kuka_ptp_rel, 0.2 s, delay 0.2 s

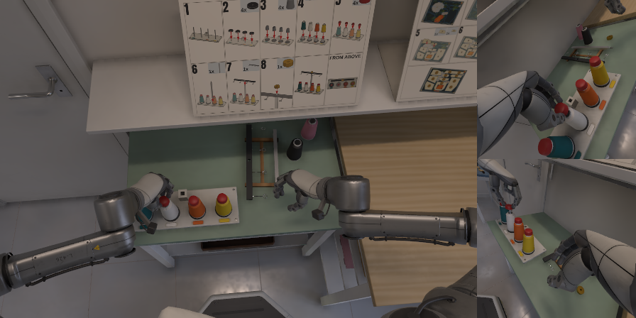R joints 35 67 -81 126 18 -31 72, 453 -160 902, -17 29 -94, 87 49 0, 32, tips 15 26 134, 25 75 135, 7 75 135, -11 43 71. L joints 28 60 -71 126 14 -52 58, 490 190 890, 0 0 -100, -87 50 0, 19, tips 16 -33 134, 26 -69 135, 7 -67 135, -11 -47 60. Torso joints 849. Base. Camera 151 -5 1884, 41 -3 -91, -8 -100 0

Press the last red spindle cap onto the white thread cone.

L: PTP_REL {A1 -0.64, A2 -0.74, A3 -0.09, A4 -1.17, A5 -0.78, A6 0.62, A7 -0.14}
L: GRIP(4.9)
